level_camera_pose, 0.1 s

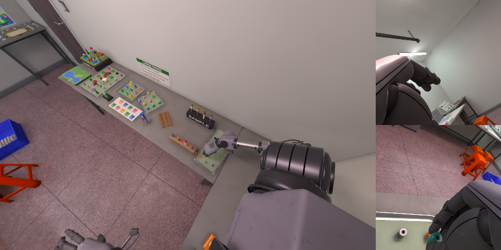R 150 883 266, 0 100 0, -96 0 -30, 7, tips 15 36 124, 21 59 125, 5 56 125, -12 43 56, -28 40 51. L -378 599 -125, -77 61 19, 58 79 -19, 96, tips 15 12 123, 26 -105 124, 5 -106 125, -16 -106 122, -40 -102 103. Base. Camera 983, 0 87 50, 100 0 0
R537721317500600500404500470007t500500500i500500500m500500500r500500500l500500500 L405650219423561519558579481096t500500500i500500500m500500500r500500500l500500500 B500500500

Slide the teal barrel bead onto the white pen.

R529713321500600500411500455000t501510497i500495498m500494497r500501500
